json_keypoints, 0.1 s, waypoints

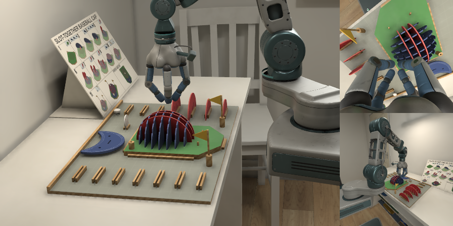R 489 19 884, 0 0 -100, 90 44 0, 18, tips 0 -18 157, 18 0 157, 0 18 157, -19 0 157. Base. Camera -162 1407 1426, 39 -84 -36, -91 -41 -5
{"arm": {"points": [488.9, 18.6, 1003.5, 472.1, 10.3, 883.5, 505.9, 26.9, 883.5], "thumb": [0.0, -18.3, 156.9], "index": [18.0, 0.0, 156.9], "middle": [0.0, 18.4, 157.2], "ring": [-18.5, 0.0, 157.1]}, "base": [0.0, 0.0, 0.000]}

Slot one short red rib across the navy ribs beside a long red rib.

{"arm": {"points": [508.7, -47.8, 999.1, 489.9, -49.2, 879.2, 527.2, -45.7, 879.1], "thumb": [0.0, -17.5, 156.1], "index": [18.1, 0.0, 156.9], "middle": [0.0, 18.2, 157.2], "ring": [-16.8, 0.0, 156.8]}}
